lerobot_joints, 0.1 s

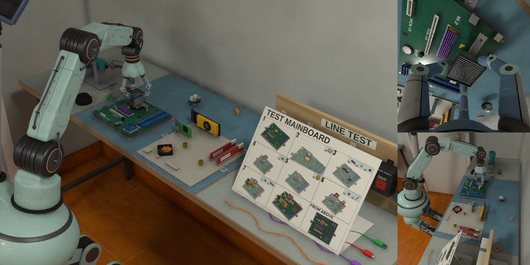R joints -23 25 76 -5 68 24, 517 211 75, 0 0 -100, 100 0 0, 57, tips 0 -31 146, 34 18 146, -35 20 146. Torso joints 110. Base. Camera -658 -1385 1148, 58 61 -54, 72 -69 0
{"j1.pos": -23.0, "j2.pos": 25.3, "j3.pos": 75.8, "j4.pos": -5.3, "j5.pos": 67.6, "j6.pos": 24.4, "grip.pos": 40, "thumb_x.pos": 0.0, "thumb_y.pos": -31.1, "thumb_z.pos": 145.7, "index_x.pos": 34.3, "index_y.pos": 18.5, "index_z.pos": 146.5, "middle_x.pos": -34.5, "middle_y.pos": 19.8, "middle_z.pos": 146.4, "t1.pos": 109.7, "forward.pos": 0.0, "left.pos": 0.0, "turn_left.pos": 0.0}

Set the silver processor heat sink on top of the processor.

{"j1.pos": -22.7, "j2.pos": 25.3, "j3.pos": 76.0, "j4.pos": -5.0, "j5.pos": 66.9, "j6.pos": 24.6, "grip.pos": 30, "thumb_x.pos": 0.0, "thumb_y.pos": -23.8, "thumb_z.pos": 143.4, "index_x.pos": 20.1, "index_y.pos": 12.5, "index_z.pos": 142.8, "middle_x.pos": -19.8, "middle_y.pos": 13.9, "middle_z.pos": 143.1, "t1.pos": 109.8, "forward.pos": 0.1, "left.pos": 0.0, "turn_left.pos": 0.0}
